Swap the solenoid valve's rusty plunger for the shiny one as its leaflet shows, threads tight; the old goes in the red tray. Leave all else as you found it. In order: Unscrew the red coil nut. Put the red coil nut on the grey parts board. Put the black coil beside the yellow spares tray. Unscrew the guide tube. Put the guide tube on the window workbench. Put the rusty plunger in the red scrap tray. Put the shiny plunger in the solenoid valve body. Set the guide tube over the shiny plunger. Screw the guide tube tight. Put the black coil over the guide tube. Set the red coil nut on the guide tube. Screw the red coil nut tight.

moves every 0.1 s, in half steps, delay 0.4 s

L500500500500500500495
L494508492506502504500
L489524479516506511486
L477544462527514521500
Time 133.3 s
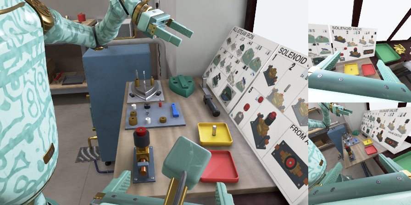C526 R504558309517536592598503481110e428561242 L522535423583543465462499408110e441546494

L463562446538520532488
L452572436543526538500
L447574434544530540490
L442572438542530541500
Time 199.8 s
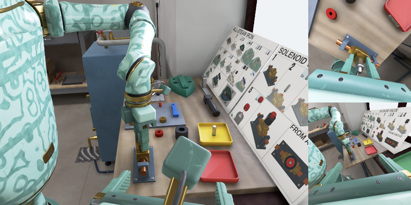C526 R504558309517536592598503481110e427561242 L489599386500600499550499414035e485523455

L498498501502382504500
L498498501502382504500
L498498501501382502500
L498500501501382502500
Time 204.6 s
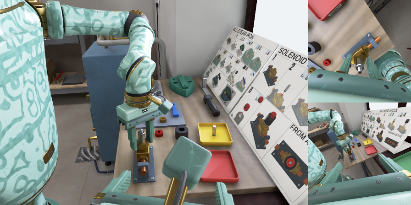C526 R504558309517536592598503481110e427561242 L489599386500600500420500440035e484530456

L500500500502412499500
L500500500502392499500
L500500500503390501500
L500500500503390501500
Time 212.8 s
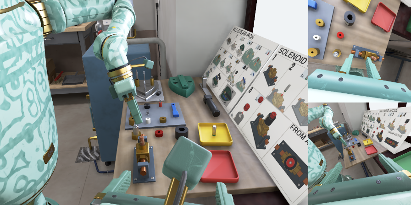C526 R504558309517536592598503481110e428561242 L487589400531593481501480402038e470515479

L502510475502544480497
L502506490500522491500
hold
L500500500499500498500
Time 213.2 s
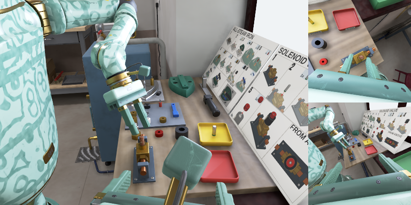C526 R504558309517536592598503481110e428561242 L489589387537585463436496424038e474519476

hold
hold
hold
L498510501499498503496
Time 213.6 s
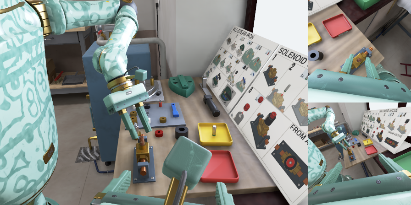C526 R504558309517536592598503481110e427561242 L489591385537583459425501434035e474520475

L497522499499498503495
L497524499
L500518500
L500512500
hold
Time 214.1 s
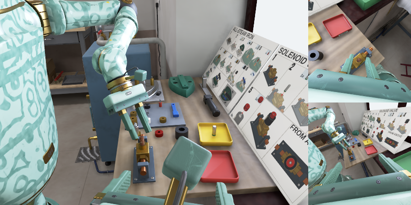C526 R504558309517536592598503481110e427561242 L489591385537583459426500433031e474521475

hold
L498500501500500500470
hold
hold
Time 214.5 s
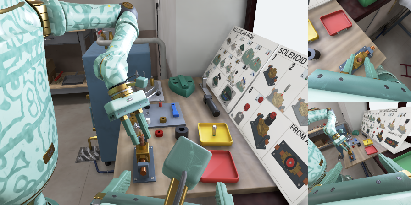C526 R504558309517536592598503481110e427561242 L489596385537583459426500433030e474524475

hold
hold
hold
hold
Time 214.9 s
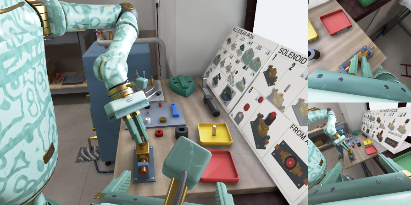C526 R504558309517536592598503481110e427561242 L489596385537583459426500433011e474525475

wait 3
L500484500
L506470499
L537468495500498500500
L571472489500494500500
L592484486500494500500
L601496487499494498500
L603506486499494498500
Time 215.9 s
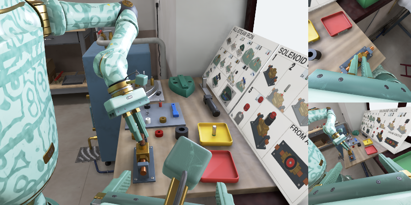C526 R504558309517536592598503481110e428561242 L489594385537583459426500433011e474522475

L603514486499494498500
L600524485499494498500
L595536487500492500500
L585552489500492500500
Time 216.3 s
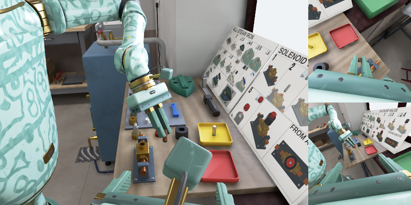C526 R504558309517536592598503481110e427561242 L508590382539583460429500430011e478516470

L568562492499494498500
L538560497501496497500
L513552501
L503536501
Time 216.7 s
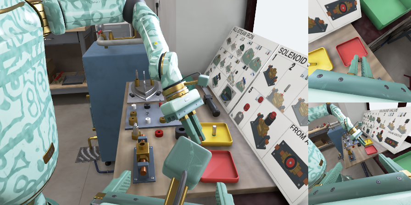C526 R504558309517536592598503481110e427561242 L530595379540583462432499427011e483518460

L498520501
L497510499
hold
hold
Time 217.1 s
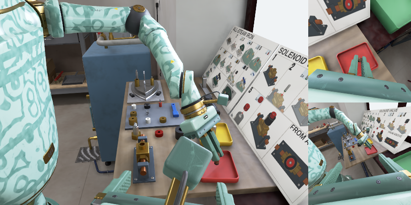C526 R504558309517536592598503481110e428561242 L540607377542583464434500425011e486527452

L498504501499500503519
hold
L498502501500500500500
hold
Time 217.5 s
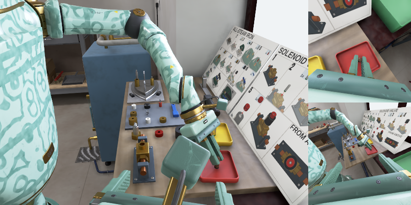C526 R504558309517536592598503481110e427561242 L540609377542583464434500424011e486528452

hold
hold
hold
hold
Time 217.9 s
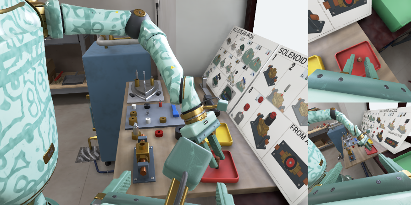C526 R504558309517536592598503481110e427561242 L540610377542583463434500425030e486529452

L500482500
L500462504500498500503
L502442521500492500500
L510434544500486500503
L516450572500484500500
L520476592500482500503
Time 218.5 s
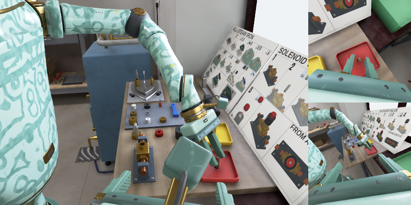C526 R504558309517536592598503481110e427561242 L540607377542583463435500424030e486528452

L522498600500480500500
L521508602500480500500
L518516592502482499500
L517520580502484499500
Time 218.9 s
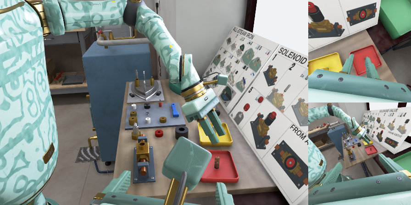C526 R504558308517536592598503481110e427561242 L542596389546583468443500418037e483520460

L511520554500490500500
L505516533500494500503
L502510514
hold
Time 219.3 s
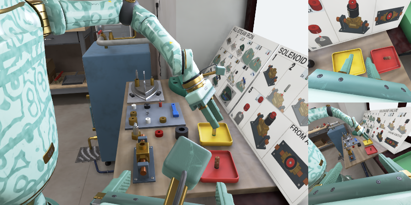C526 R504558309517536592598503481110e427561242 L547598410550583475455500411037e477520470

hold
hold
hold
hold
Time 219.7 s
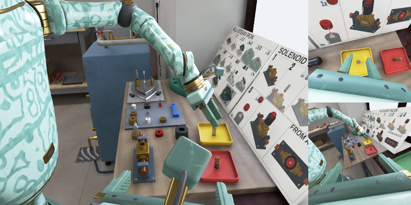C526 R504558309517536592598503481110e427561242 L548602416551583477458500409040e475522473

L492514497500500500496
L488532497500500500489
L490536498
L496530500
L497518499
L498506501
hold
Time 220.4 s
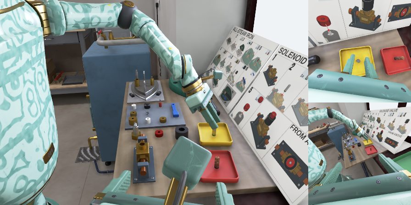C526 R504558309517536592598503481110e427561242 L547605415551583477458500409029e475524473

hold
L500500500500498500470
hold
L499498498500500500500
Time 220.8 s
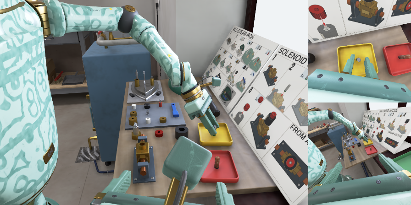C526 R504558309517536592598503481110e427561242 L547609415551583477458500409029e476527472

hold
hold
hold
L498480501
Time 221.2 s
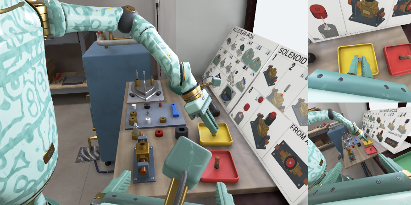C526 R504558309517536592598503481110e427561242 L547609415551583477459500409011e476527472

L495458498500502500500
L475436487500510500500
L449426472500516500500e483448525
L429434461500518500500
L415450454501518502500
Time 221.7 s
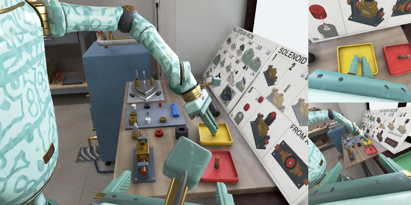C526 R504558309517536592598503481110e427561242 L547608415551583477459500409011e475526473

L409462450501518502500
L405470448499518503500
L403478446498518501500
L400484445500520500500
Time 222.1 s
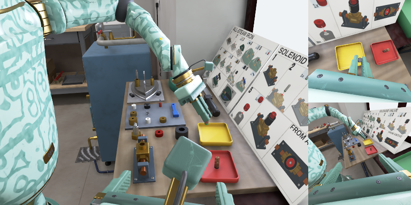C526 R504558309517536592598503481110e427561242 L537594410549583472450500413011e472517478

L400490445501520502500
L403496446499518503500
L409506450498516501500
L421516458500516500500
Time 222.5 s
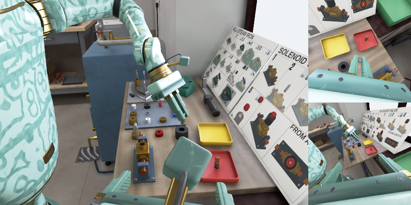C526 R504558309517536592598503481110e428561242 L517587399545583466439500421011e469514480

L451522473500510500500
L480526489
L495518498498502501500
hold
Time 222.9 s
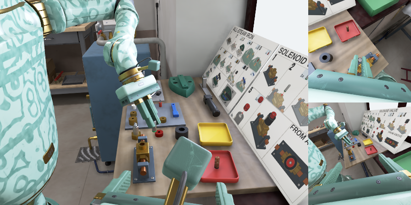C526 R504558309517536592598503481110e428561242 L496587388539583460429500429011e472516478

hold
hold
hold
hold
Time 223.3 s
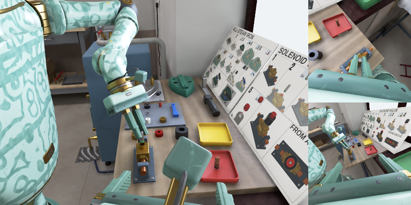C526 R504558309517536592598503481110e428561242 L489591385537583458426500433011e474521475

hold
L500500500
L498504501
L498508501
L500510500
L500510500
L498510501
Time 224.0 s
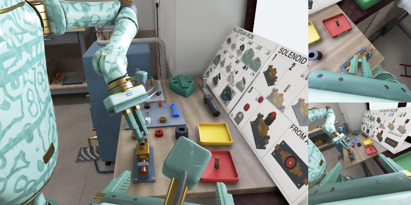C526 R504558309517536592598503481110e427561242 L489592385537583458426500433011e474521475

L498510501
L500510500
L500510500
L498510501
